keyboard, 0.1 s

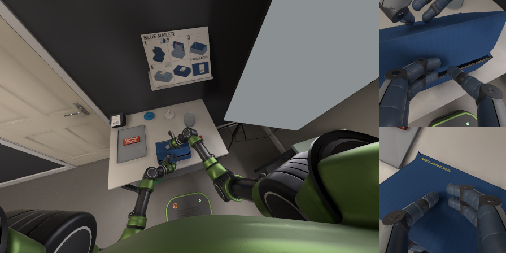R -144 854 402, -43 84 32, 70 9 71, 12, tips 0 -15 145, 12 14 147, -12 15 147. L -114 878 308, 15 64 75, 98 0 -20, 11, tips 0 15 145, 12 -12 145, -12 -14 146. Base. Camera 1013, 0 84 54, 100 0 0

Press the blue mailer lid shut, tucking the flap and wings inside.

R> d1 f2 s2 x1 L> f4 s1 z2 index 0 -1 1
